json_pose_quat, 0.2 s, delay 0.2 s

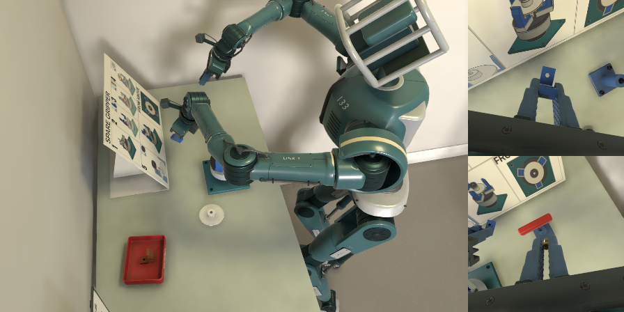R 564 -174 1060, 51 5 -86, 11 -99 1, 9. L 616 -8 951, 39 -14 -91, -31 -95 1, 20. Base. Camera 249 908 2006, 12 -63 -77, -98 -18 -1
{"right": {"position": [0.564, -0.174, 1.060], "rotation": [0.012, -0.962, -0.053, -0.267], "gripper": 0.009}, "left": {"position": [0.616, -0.008, 0.951], "rotation": [0.038, 0.966, -0.152, 0.207], "gripper": 0.020}, "base": [0.000, 0.000, 0.000]}

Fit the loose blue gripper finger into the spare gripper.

{"right": {"gripper": 0.000}, "left": {"position": [0.571, 0.004, 1.033], "rotation": [0.016, 0.979, -0.048, 0.199], "gripper": 0.007}}
